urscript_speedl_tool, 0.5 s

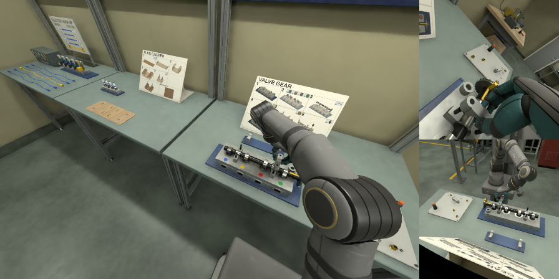R 268 470 357, 0 100 0, 87 0 -49, 13, tips 13 26 104, 20 52 105, 6 52 105. Base. Camera 597, 0 71 70, 100 0 0

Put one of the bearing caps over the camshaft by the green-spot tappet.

speedl(in_tool([0.000, -0.002, 0.023, 0.00, 0.00, 0.00]), a=5)
rq_move(255)
set_thumb([0.000, 0.000, 0.000])
set_index([0.000, 0.000, 0.000])
set_middle([0.000, 0.000, 0.000])
set_base([0.000, 0.000, 0.000])
